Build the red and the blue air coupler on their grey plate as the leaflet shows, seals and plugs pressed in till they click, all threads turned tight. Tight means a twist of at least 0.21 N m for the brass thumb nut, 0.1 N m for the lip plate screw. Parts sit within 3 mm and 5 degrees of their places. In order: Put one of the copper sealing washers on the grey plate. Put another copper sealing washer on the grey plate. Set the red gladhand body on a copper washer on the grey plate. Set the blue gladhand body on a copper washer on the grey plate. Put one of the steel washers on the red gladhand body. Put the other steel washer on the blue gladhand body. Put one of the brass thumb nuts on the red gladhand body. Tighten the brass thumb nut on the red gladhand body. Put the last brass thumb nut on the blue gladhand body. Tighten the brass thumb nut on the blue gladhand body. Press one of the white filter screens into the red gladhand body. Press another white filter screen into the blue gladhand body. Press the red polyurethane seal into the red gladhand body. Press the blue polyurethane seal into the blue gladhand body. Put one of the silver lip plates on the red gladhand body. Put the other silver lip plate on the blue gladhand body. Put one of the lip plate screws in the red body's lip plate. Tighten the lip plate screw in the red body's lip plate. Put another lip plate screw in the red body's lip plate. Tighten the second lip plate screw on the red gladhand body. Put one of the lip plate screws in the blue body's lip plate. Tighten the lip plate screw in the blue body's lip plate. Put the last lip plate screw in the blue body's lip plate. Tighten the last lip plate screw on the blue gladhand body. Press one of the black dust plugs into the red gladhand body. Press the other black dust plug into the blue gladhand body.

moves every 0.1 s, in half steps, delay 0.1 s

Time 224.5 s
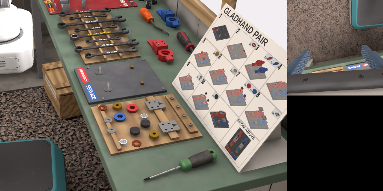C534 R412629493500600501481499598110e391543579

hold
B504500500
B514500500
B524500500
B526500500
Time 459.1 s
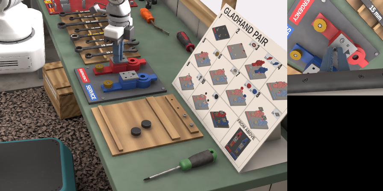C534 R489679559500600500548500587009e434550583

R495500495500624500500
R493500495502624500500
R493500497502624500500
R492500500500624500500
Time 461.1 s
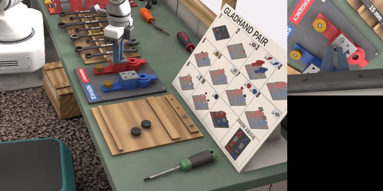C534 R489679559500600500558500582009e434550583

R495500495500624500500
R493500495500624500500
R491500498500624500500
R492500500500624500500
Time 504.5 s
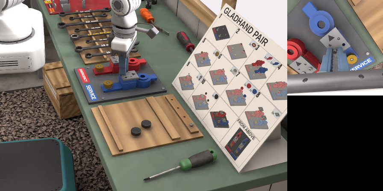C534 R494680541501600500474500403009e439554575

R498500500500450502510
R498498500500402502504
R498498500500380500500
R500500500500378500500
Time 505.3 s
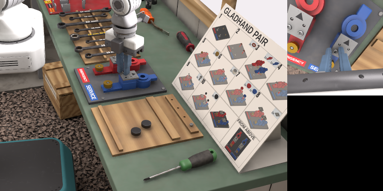C534 R494680541500600500587500451013e439554575

R500500498500380500500
R500500500500380500500
R500500500500380500500
R500500500498378500500
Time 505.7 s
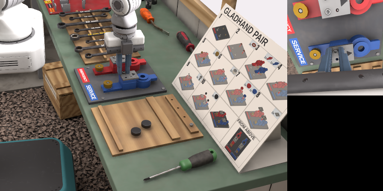C534 R494680541500600501589499546013e439554574

R500500500498378500500
R500498500500380500500
R500500500500380500500
R500500500498380500500
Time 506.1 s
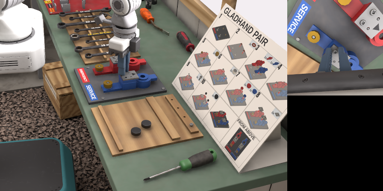C534 R494680541500600501533499595013e439554574

R498500500498378500500
R500498500500378500500
R500500500500380500500
R500500500500380500500
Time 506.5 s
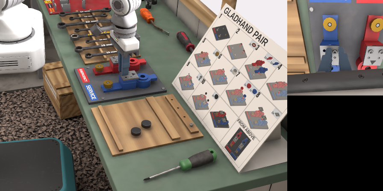C534 R494680541500600501448500585013e439554574

R500500500498378500500
R500500498498378500500
R500500500500380500500
R500500500500380500500
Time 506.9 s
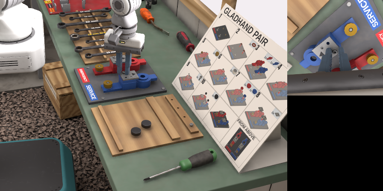C534 R494680541500600500400500504013e439554574

R500498500500380498500
R500498500500394498486
R500500500500476500500
R500500500500564500500
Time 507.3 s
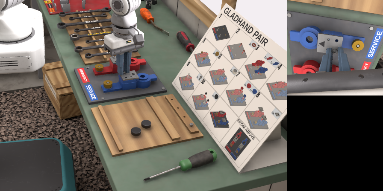C534 R494680541500600501416501446010e439554574

R498500500500612500500
R498500500500622500500
R498500500502622502500
R498500500502620500500
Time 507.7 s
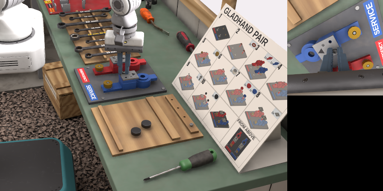C534 R495680541500600500404500527009e439554575

R498502500500620500500
R498502500500620500500
R498502500502622502500
R498502500502622500500
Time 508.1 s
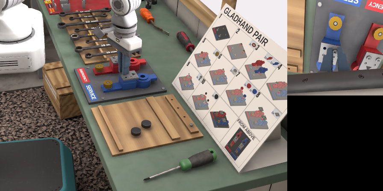C534 R495680541501600500449501586009e439554575

R498502500502622500500
R498502500502620500500
R498502500502620502500
R498502500502616502500
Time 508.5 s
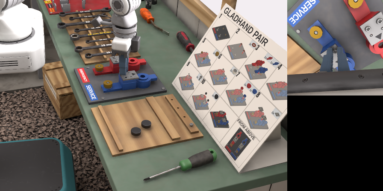C534 R495680541501600500543500590009e439554575

R498502500502588500500
R498502500500560500500
R498502500500544500500
R498502500502540500500
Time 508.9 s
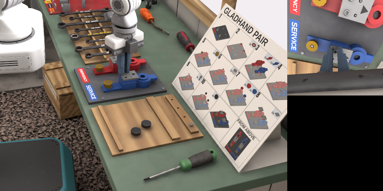C534 R495680541500600500582500557009e439554575

R498502500502540500500
R498502500500544502500
R498502500500572502500
R498502500502602500500
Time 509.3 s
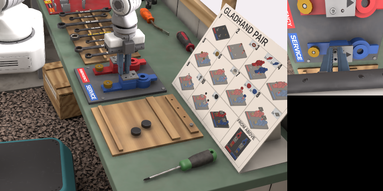C534 R495680541500600500597500523009e439554575

R498502500502616500500
R498502500502620500500
R498502500502622500500
R498502500500622500500
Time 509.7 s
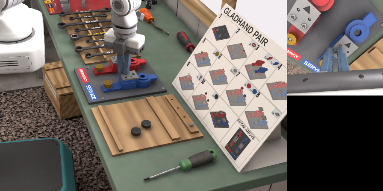C534 R494680541501600500581500441009e439554574

R498502500500620500500
R498502500502620500500
R498502500502620500500
R498502500500606502510
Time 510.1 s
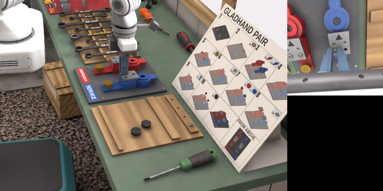C534 R494680541501600500507500400009e439554574

R498502500500524502505
R498500500500436500500
R500502500500388500500
R502500500500378500500
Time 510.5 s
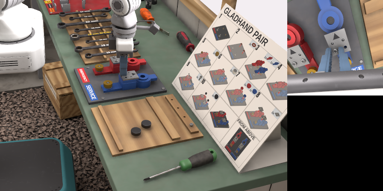C534 R494680541500600500529500404014e439554574

R500500500500378500500
R500498498498380500500
R500498500498380500500
R500500500500380500500
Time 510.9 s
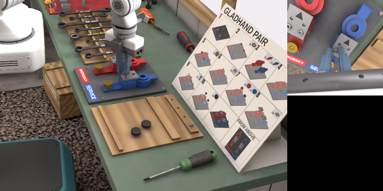C534 R494680541500600500592500461014e439554575

R500500500500378500500
R500500500500378500500
R500500500500380500500
R500500500500380500500
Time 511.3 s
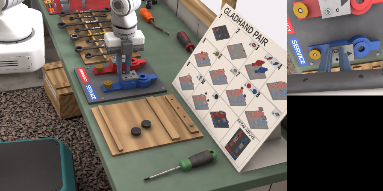C534 R494680541500600500593500536014e439554574

R500500500500380500500
R500500500498378500500
R500500500498378500500
R500500500500380500500
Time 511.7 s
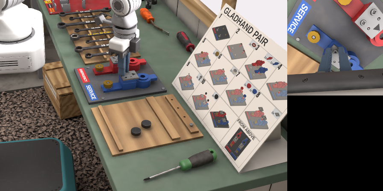C534 R494680541500600500522500598014e439554574

R500498500500380500500
R500500500500380500500
R500500500498378500500
R500500500498378500500
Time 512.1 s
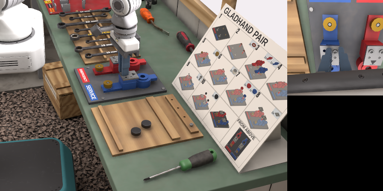C534 R494680541500600500439500579014e439554574

R500498500500380500500
R498500500500380500500
R500500500500378498500
R500500500500378500500
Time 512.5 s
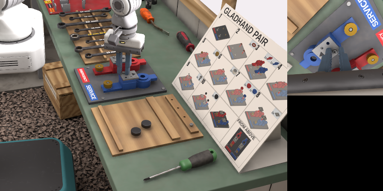C534 R494680541500600500400500504014e439554574

R500498500498380500500
R500500500498388500500
R500500500500428500500
R500500500500472500500
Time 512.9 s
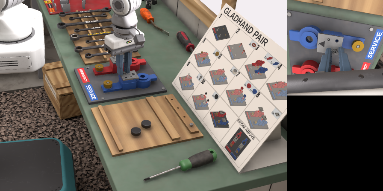C534 R494680541500600500424500436014e439554574

hold
hold
R500500500502548500486
R500500500502598500500
